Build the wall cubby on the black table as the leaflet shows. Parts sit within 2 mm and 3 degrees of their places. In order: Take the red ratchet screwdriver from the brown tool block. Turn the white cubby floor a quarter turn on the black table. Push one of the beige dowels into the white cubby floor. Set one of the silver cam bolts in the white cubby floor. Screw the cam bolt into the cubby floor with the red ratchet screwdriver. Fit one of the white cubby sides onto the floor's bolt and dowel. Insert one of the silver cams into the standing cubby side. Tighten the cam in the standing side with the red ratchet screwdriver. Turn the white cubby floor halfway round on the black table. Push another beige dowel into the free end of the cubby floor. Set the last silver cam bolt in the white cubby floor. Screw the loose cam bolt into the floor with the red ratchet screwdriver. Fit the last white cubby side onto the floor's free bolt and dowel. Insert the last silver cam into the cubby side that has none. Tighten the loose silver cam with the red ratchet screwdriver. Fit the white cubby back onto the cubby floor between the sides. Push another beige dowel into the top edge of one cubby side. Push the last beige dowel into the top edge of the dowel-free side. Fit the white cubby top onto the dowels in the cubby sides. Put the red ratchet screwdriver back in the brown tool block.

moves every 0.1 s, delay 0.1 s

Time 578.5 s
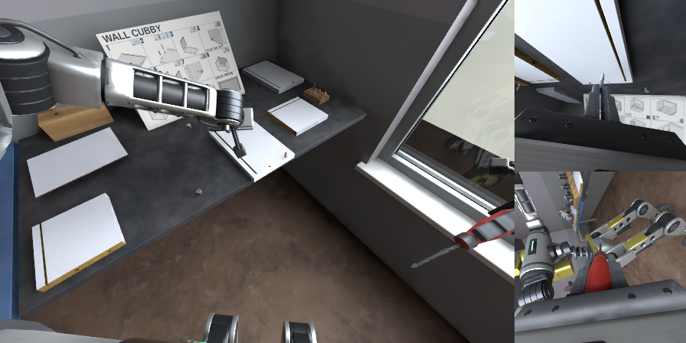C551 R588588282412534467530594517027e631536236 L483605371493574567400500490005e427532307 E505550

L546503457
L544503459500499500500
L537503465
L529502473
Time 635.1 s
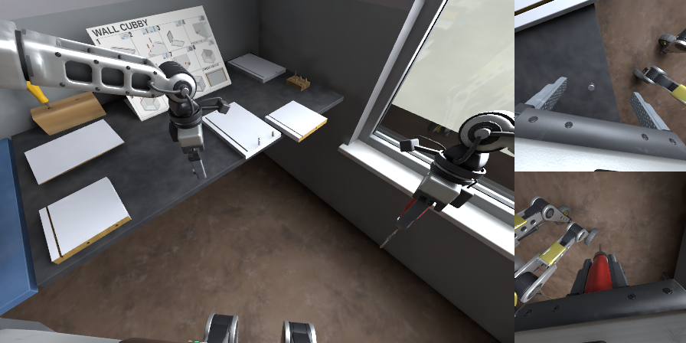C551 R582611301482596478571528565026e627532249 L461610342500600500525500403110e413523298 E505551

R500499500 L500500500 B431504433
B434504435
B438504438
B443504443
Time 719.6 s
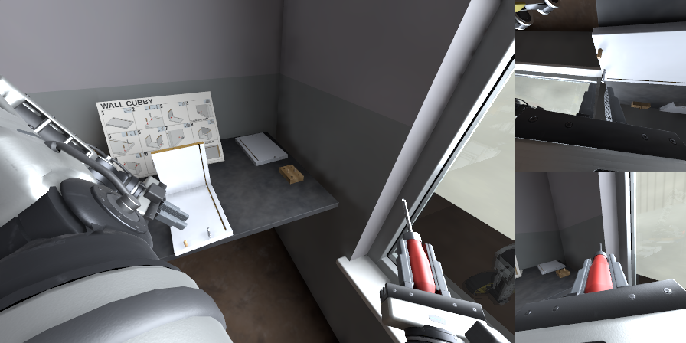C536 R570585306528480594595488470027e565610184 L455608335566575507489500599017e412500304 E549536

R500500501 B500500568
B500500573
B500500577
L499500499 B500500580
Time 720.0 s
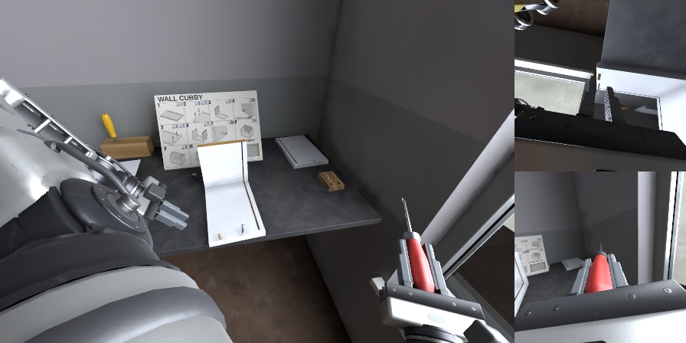C536 R570585306528480594595488470027e565610185 L455608335566575507489500599017e412500304 E549536

B500500582
R499500500 B500500584
B500500584
B500500582
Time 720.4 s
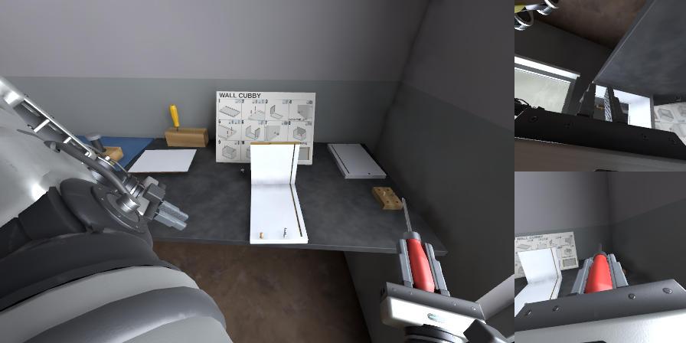C536 R570585306528480594595488469027e565610185 L454608335566574507489500599017e412500303 E549536

B500500579
B500500576
B500500572
B500500567
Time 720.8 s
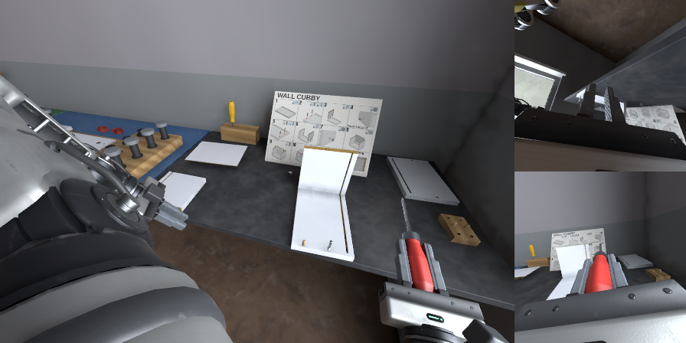C536 R569585306528480594595488469027e566611187 L454608335566574507489500599017e410500301 E549536

B500500561
R501499499 L501500500 B500500554
B500500546
B500500538
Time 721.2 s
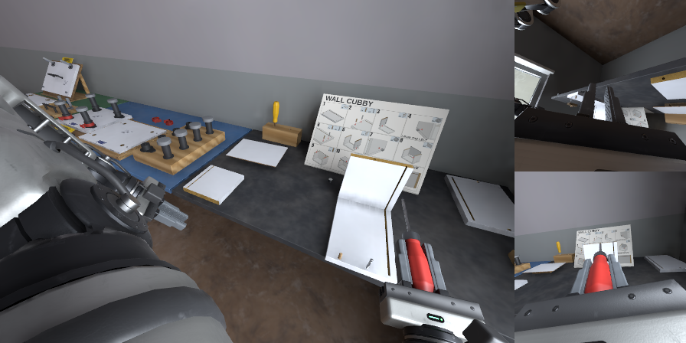C536 R570585306528480594595488470027e565610185 L454608335566574507489500599017e412500303 E549536

B500500529
L501500501 B500500520
B500500511
R501500499
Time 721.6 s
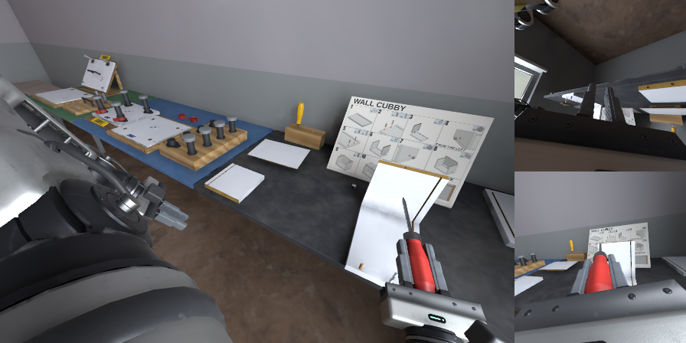C536 R570585306528480594594488469027e565610185 L455608335566574507489500599017e413500304 E549536

hold
hold
hold
hold
E492501
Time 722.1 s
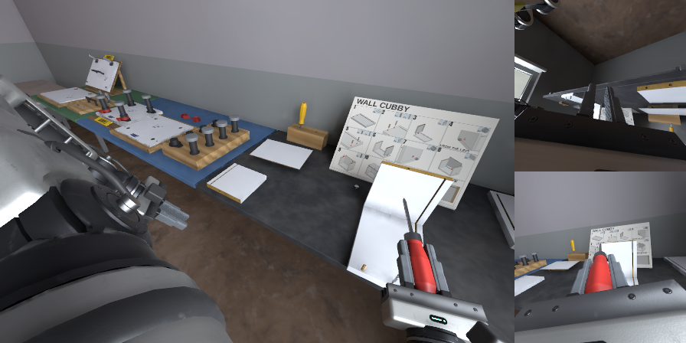C536 R570585306528480594595488470027e565610184 L455608336566575507489500599017e412500304 E549536

E469503
E437505
E404507
E381508
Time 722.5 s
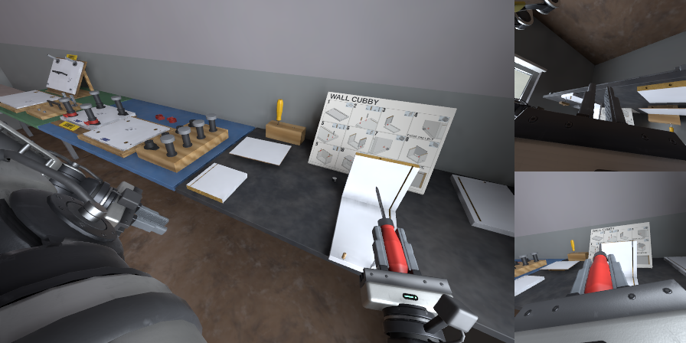C537 R557585315513480597598488484027e571610194 L439607327564575517474500597017e402500289 E540536

E374509
E385508
E413507
E448504
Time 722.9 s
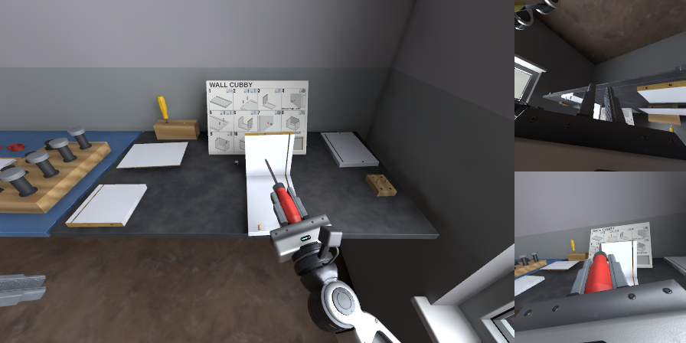C539 R513584331469480593595488529027e578609229 L401607290550575544434500575017e385499239 E514538

hold
hold
hold
hold
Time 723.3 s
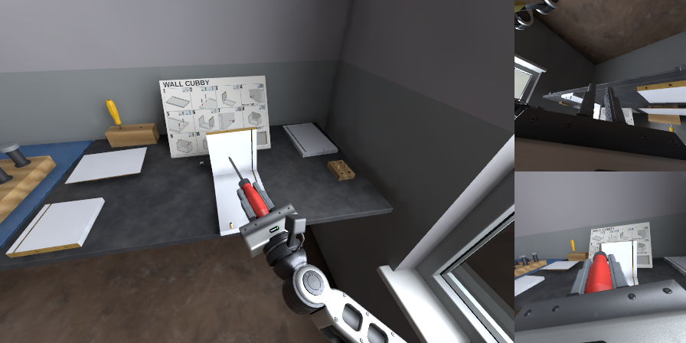C540 R494584331453480586588488546027e577609242 L392606271541575552422500562017e385499218 E503539

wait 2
R489489494506497493500 L499499517502498505500
R476476487513493485500 L498499536504497510500
R465465481520490479500 L503502551505495512500
R459459477525488474500 L508505558504494512500
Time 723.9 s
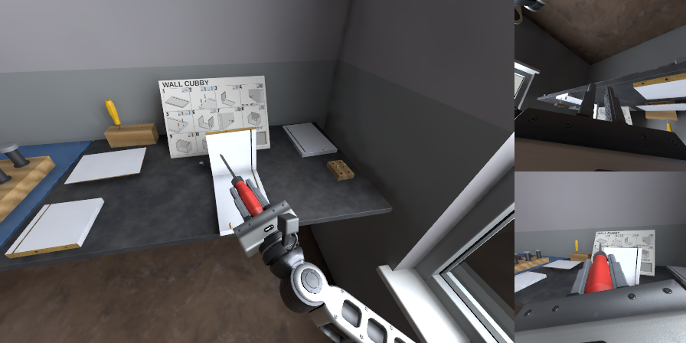C540 R489579329447477582584475548027e578607247 L391606278535576555421493560017e384500218 E503539

R459458475529487473500 L515507559503494511500
R462460475530487473500 L519509557502494509500
R466463474531488475500 L525511555500494507500
R469466475533489476500 L529512553499494505500
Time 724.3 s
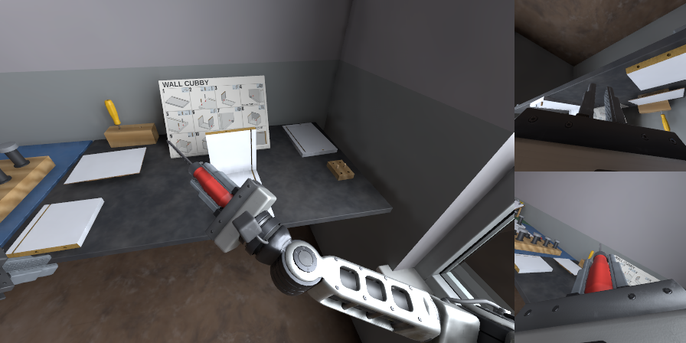C540 R472562318424473559558429541027e582594271 L396609302518577561418478553017e378511224 E503539

R473469476534489478500 L533512551498495504500
R476471476534488479500 L535511549497496503500
R480475478535489480500 L539511546496497501500
R483478480535489482500 L542510544495499500500e513590533
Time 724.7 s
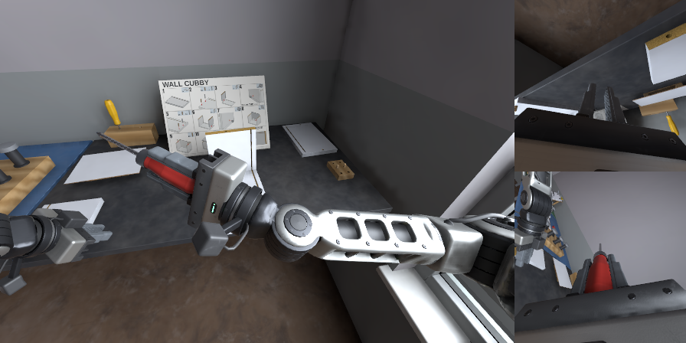C540 R461549308408477533526404505027e583569291 L410614324509580559416474548017e372534238 E503539

R487482482534489484500 L546509543494501500500
R490485484534489486500 L550508542493503499500
R493488487533489487500 L553507538493504498500
R495490487532488488500 L554504536493506498500
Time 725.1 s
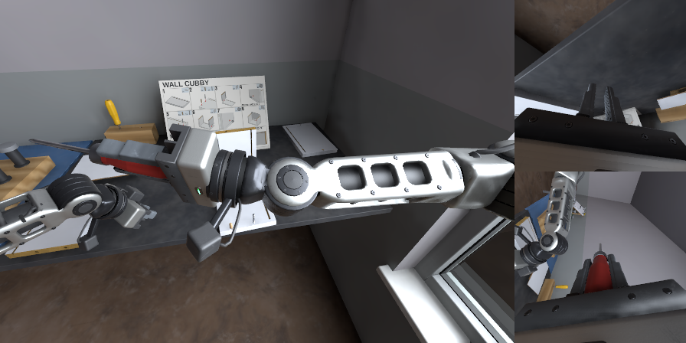C540 R455541300401489508506410457027e581545298 L428618343510585552416479551017e381568255 E503539

R497493489533488488500 L555502535492508497500
R499495491534487489500 L557500533492509497500
R501497493534486490500e494499502 L558498530492511497500
R504500495533485490500e493499502 L557495528492513497500
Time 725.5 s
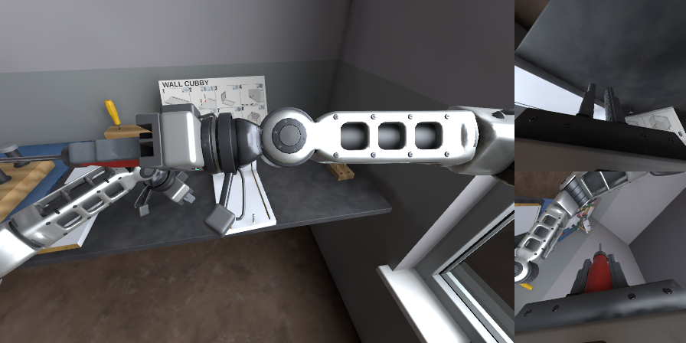C540 R453538295401507489505440420027e580537299 L451619358519590540422489561017e401577277 E503539

R507503497534484490500 L549494523493512497500
R509506499535483490500 L537496515494510498500
R511507502535481491500 L519496508
R513510505535480491500e492494502 L506499503
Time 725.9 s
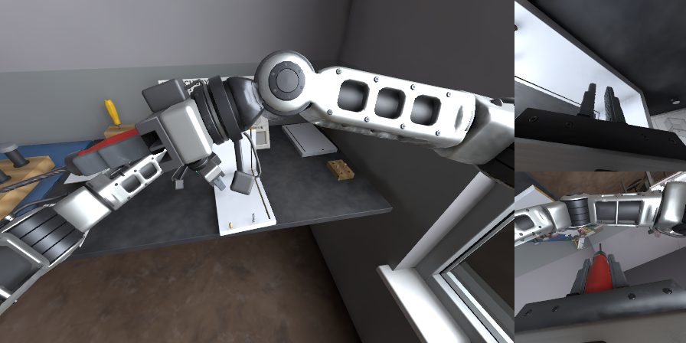C540 R456539294408530476521484403027e577536299 L472617368528593526434500575017e420574292 E503539

R515514509534478491500e491491502 L499500501500500500500
R518515512534477490500e490490502
R521518515533476490500e493491501 L500500500
R523521519532475490500e492490501
